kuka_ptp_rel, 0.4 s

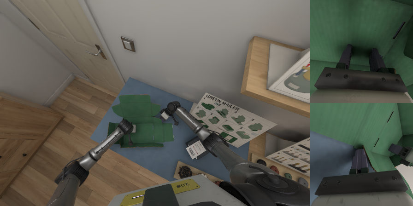R joints 12 18 -34 80 62 -83 -13, 374 -95 27, -31 56 -77, -47 61 64, 0. L joints 16 30 -59 98 29 -81 45, 346 150 15, 0 0 -100, 17 99 0, 45. Torso joints 629. Base. Head -12 69. Camera 215 -11 852, 36 -7 -93, -20 -98 0

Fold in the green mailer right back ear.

R: PTP_REL {A1 -7.83, A2 3.15, A3 -2.13, A4 12.68, A5 -8.54, A6 11.25, A7 -5.44}
L: GRIP(45.7)
